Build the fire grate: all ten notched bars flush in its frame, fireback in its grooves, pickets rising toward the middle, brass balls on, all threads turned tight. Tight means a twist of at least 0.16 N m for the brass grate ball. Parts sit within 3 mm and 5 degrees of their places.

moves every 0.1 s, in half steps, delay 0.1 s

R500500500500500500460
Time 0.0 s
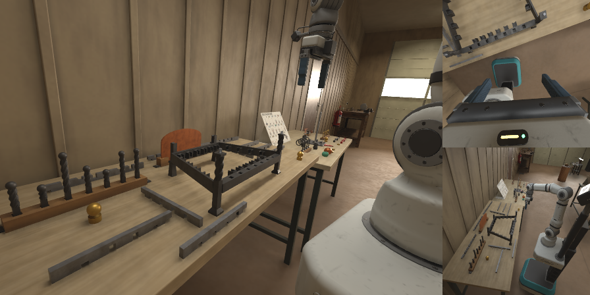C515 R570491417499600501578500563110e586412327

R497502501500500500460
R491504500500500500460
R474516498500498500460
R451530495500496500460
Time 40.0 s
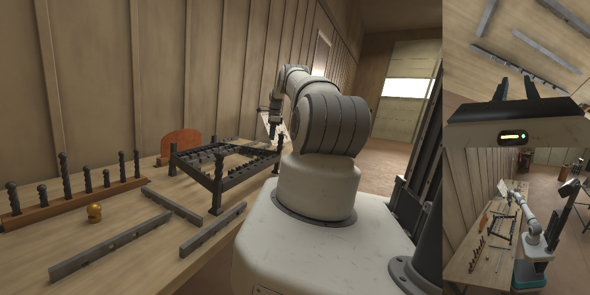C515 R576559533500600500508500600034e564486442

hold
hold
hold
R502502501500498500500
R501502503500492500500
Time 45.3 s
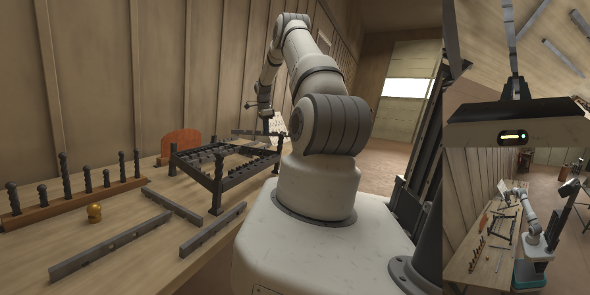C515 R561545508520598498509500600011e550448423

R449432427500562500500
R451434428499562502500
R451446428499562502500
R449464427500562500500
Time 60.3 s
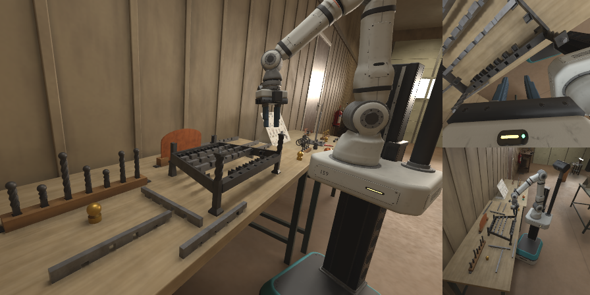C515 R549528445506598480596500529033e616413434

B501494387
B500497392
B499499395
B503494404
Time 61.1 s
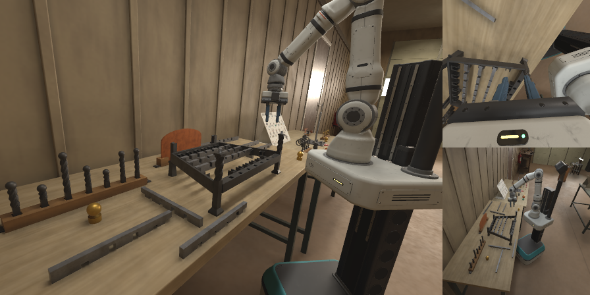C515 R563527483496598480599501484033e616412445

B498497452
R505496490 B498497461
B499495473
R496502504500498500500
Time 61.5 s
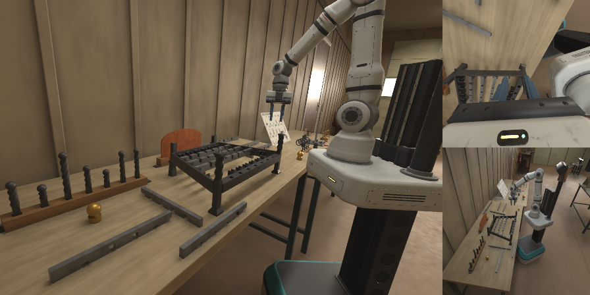C515 R567527490494598481597501474033e617412447

hold
hold
hold
R497502500
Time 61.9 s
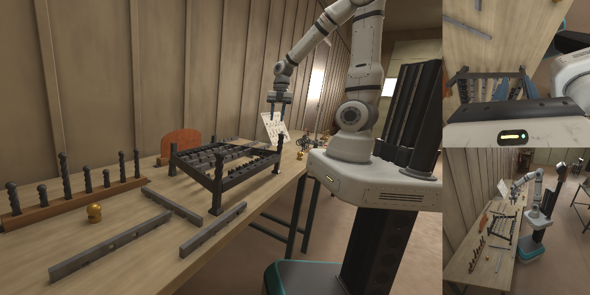C515 R567528492494598481596501474033e617412447

hold
hold
hold
hold
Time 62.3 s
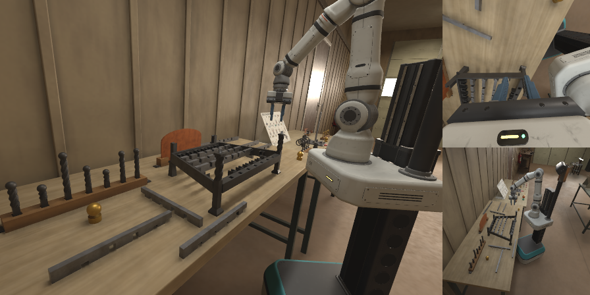C515 R567528492494598481596501474033e617412447

B500500500 E503500
E521500
E551501
E580501
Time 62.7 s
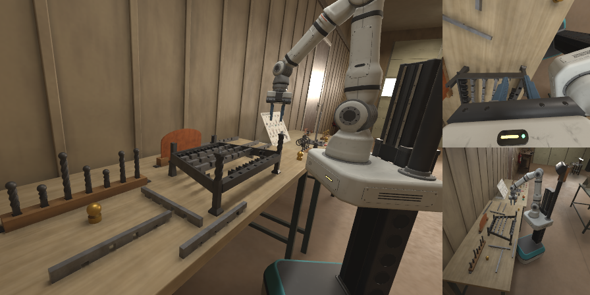C515 R567528492494598481596501474033e617412447

E593501
E583501
E554501
hold
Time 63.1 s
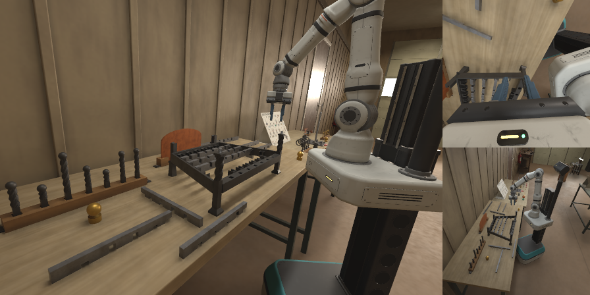C515 R567528492494598481596501474033e617412447

hold
hold
hold
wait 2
R496502506
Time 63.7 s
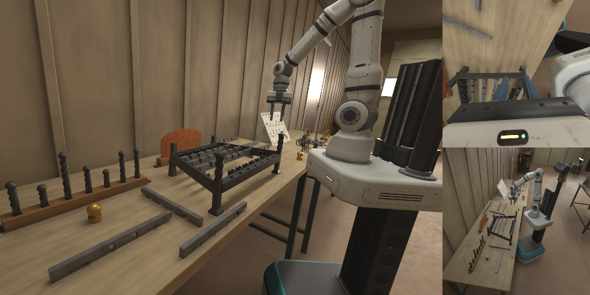C515 R567528492494598481596501474033e617412447

R488504516502502499500
R470510543504504499500
R451514568506508498500
R434520590508510498500
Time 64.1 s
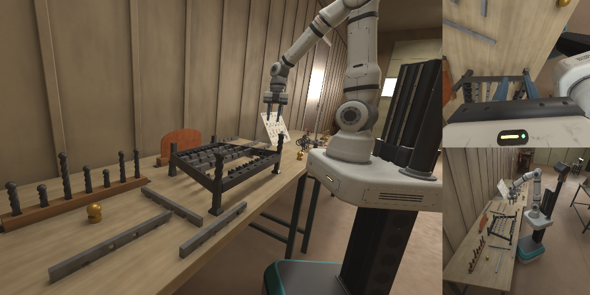C515 R561530500494598483596500471033e611414454

R427524599510510497500
R426524604511510496500
R424524604511512496500
R424524604511512496500
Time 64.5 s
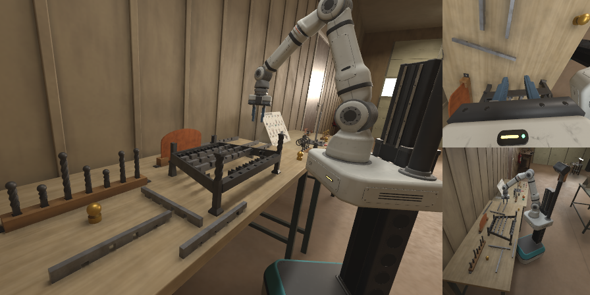C515 R546535521496599490593500463033e597421470

R426524604511512496500
R426524604510512497500
R429526600510510497500
R439532585510508497500
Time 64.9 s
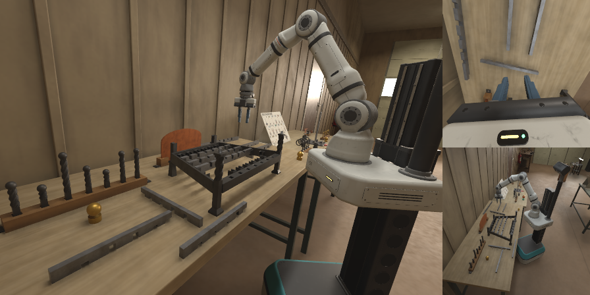C515 R531540543499600496590499456033e584433485

R453534563508508498500
R474526538
R490514516
R499504503
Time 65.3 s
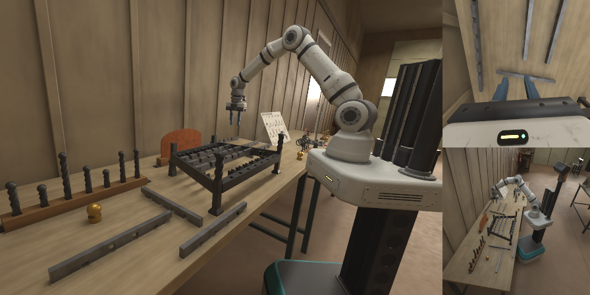C515 R524546552500600499588499453033e578441491

R500500500
hold
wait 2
R497502505
R494508513500502500500
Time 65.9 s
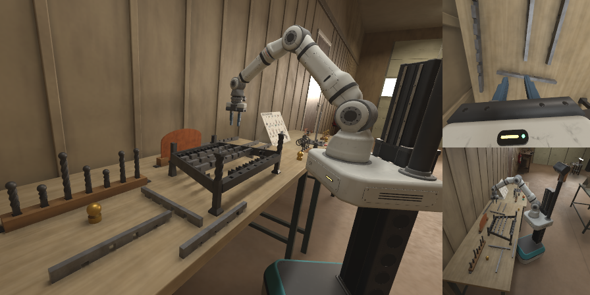C515 R524546552500600500588500453033e577442492

R481522533500506500500
R469536554500510500500
R457550575500514500500
R448558588502516499500
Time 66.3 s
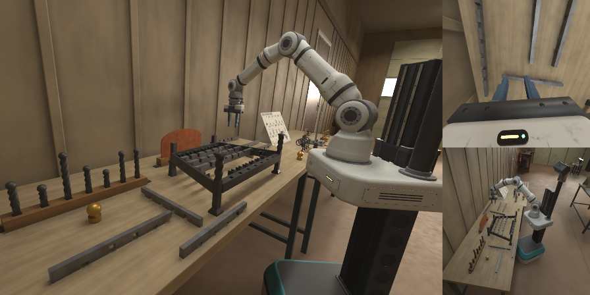C515 R519551561500600500586500448033e572453500

R446562593502516499500
R449564590503516501500
R461560574501514502500
R473552553501510502500
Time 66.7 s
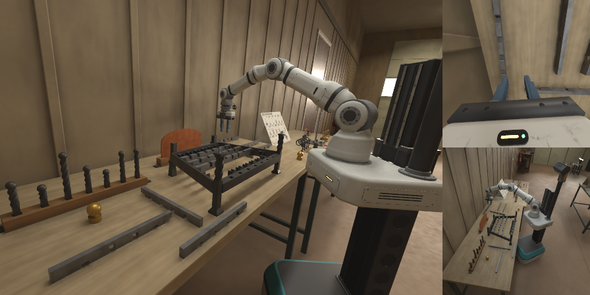C515 R509564579500600500579499438033e564480512

R484534528
R493518511
hold
R498502501
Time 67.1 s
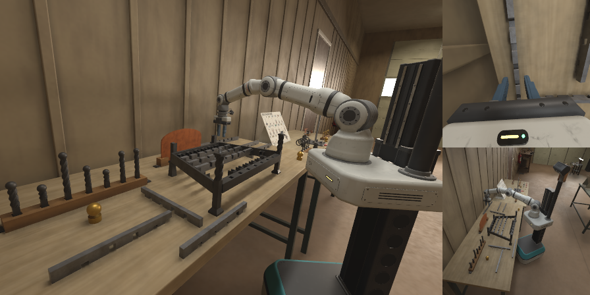C515 R506571584500600500577500436033e563490514

hold
R500500500
hold
hold
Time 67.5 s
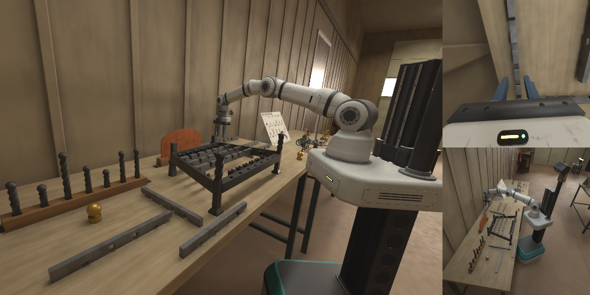C515 R506571584500600500577500436033e563490514

R500504500
R502510499
R502524499
R504534499
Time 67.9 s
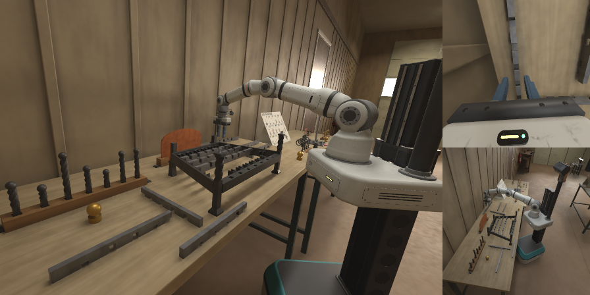C515 R506572584500600500577500436033e563491514

R504536499
R502530499
R500518500
R500508500
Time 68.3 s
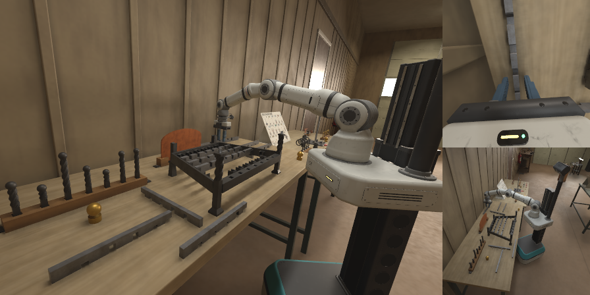C515 R506579584500600500577500436033e563494515

R500502500
hold
R500500500500500500466
hold
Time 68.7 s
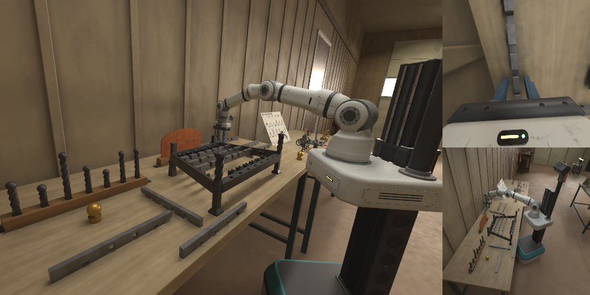C515 R506580584500600500577500436033e563495515

hold
hold
hold
hold
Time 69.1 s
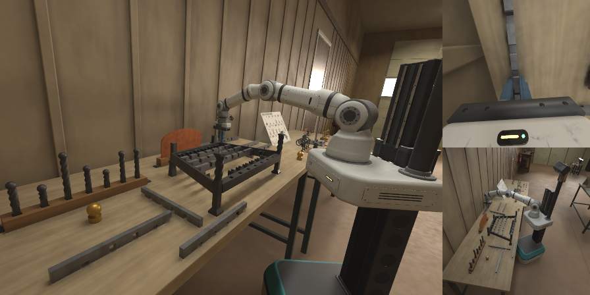C515 R506580584500600500577500436012e563494515

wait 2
R499496498
R501488496
R501464485
R502436472
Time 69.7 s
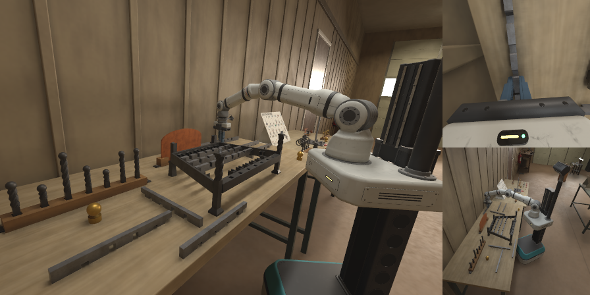C515 R507578583500600500577500436012e563491514

R505410450
R508398432
R508392420
R510394415
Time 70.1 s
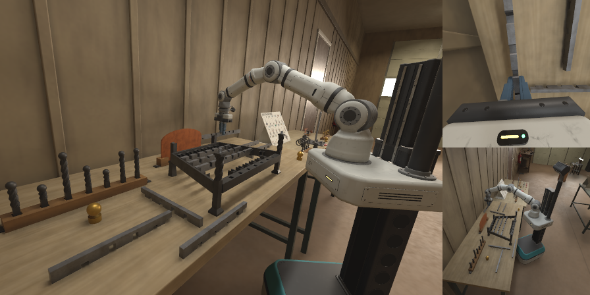C515 R507559570500600500577500436012e565467505

R512400412500498500500
R509404411
R509420403
R511442396
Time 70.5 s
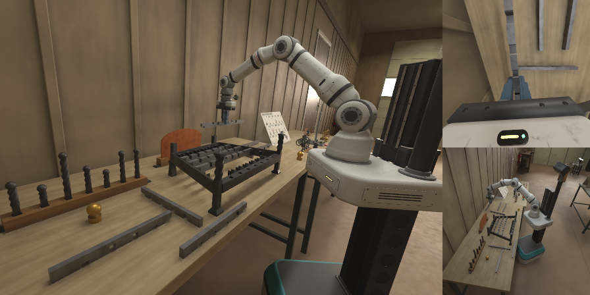C515 R509541551499600501577501437012e571446491

R513470384499498498500
R513490378
R514504374
R514508374
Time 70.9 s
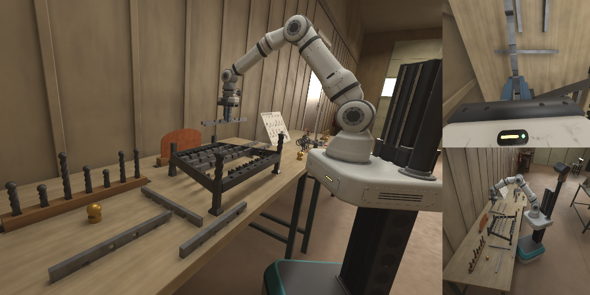C515 R512539526500600501578500437012e575433476

R514508374500498500500
R513508372
R514508374
R514508374498498501500
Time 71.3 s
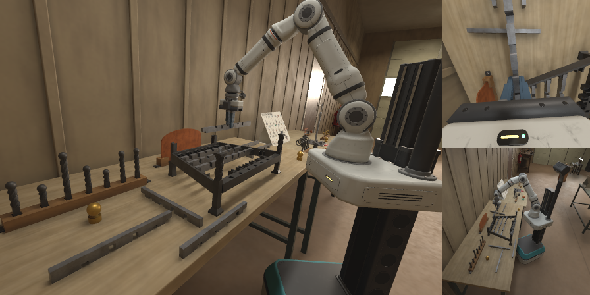C515 R514542499500600501578501437012e579426463

R512508374
R512508374
R512508374499498498500
R514510374
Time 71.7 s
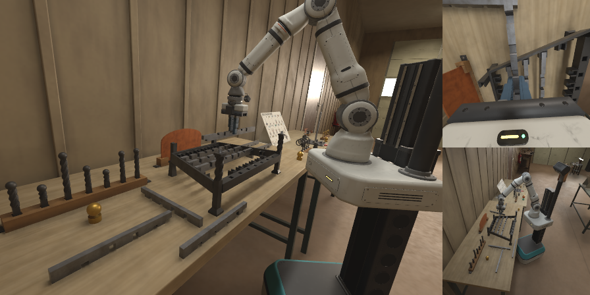C515 R517545473500600501578500438012e582422452

R514508374500498500500
R513510376
R512512381
R511516389498498501500
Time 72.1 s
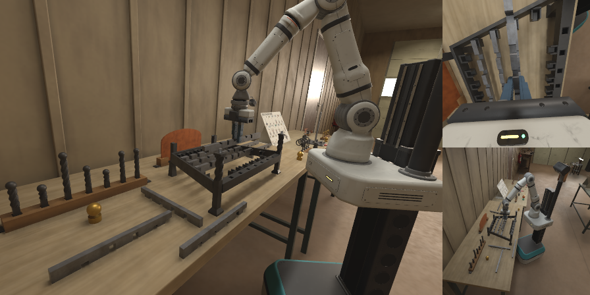C515 R520548446500600501579501438012e583421441

R508520413
R505522444
R502516472
R499508490
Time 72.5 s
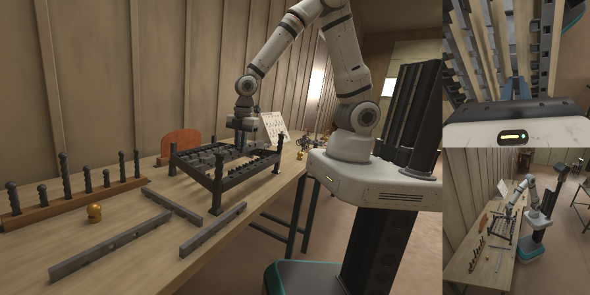C515 R521553433500600500579500439012e580422436

R499500498
hold
hold
R502496499
R501500497
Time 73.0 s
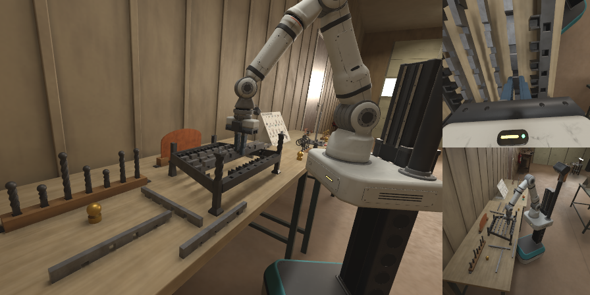C515 R521554433500600500579500439012e579423436

R501504496
R501504496
R501504497
R502506499
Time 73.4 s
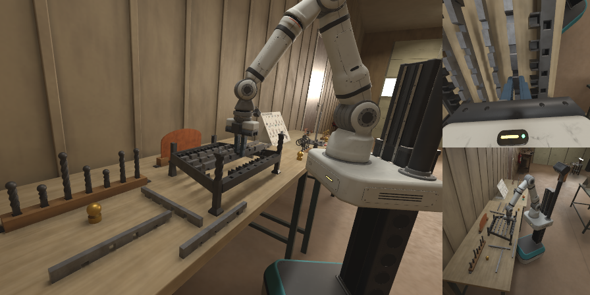C515 R521556432500600500579500439012e578423435

R500506500
R500506500
R502506499
R503506501
